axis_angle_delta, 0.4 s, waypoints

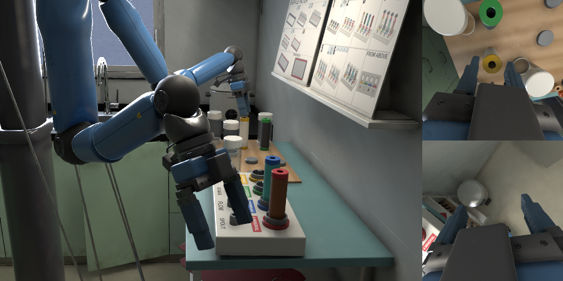R 376 -485 178, 34 -32 -88, -68 -73 0, 94. L 555 461 165, 24 -10 -97, -39 -92 0, 45. Base. Camera 310 -1028 486, 7 96 -28, 100 -7 2

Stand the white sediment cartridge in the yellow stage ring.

right position: 0.0 0.0 0.0
left position: -0.1 -0.1 -5.3; rotation: 0.50 -0.47 -0.73 0.1
base: 0.0 0.0 0.0
